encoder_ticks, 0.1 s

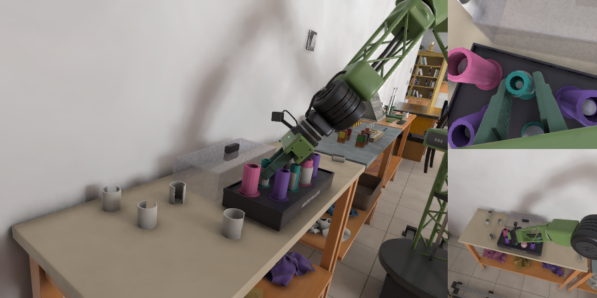R joints -12 59 78 -62 25 92, 1130 142 68, 54 -27 -80, -45 -89 0, 29. Torso joints 654. Base. Camera 1486 743 332, -36 -89 -29, -93 34 11
1907,2721,2937,1346,2334,3097,29,654,0,0,2048

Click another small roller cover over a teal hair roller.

1907,2721,2937,1346,2334,3097,39,654,0,0,2048
